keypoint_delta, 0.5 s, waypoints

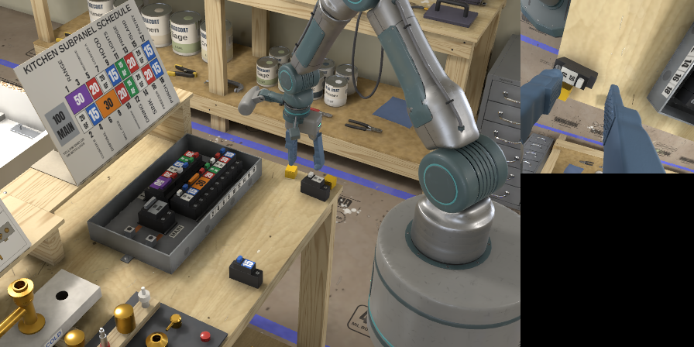R 87 1101 1458, -1 100 0, -92 -1 40, 57. Base. Camera 2065, 0 62 79, 100 0 0

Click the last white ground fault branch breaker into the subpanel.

R528513492494500490508500515 B500500500
